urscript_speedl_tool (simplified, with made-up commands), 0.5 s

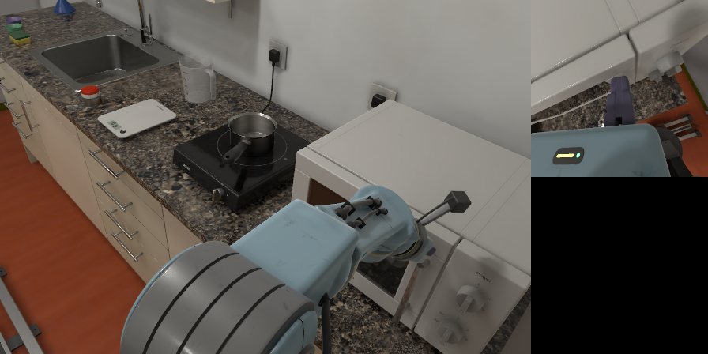R 288 499 448, 67 64 37, 49 0 -87, 0. Base. Camera 751, 3 63 78, 100 -5 0

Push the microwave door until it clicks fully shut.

speedl(in_tool([-0.038, 0.037, -0.153, 0.00, -0.01, -0.01]), a=5)
rq_move(113)
set_base([0.000, 0.000, 0.000])
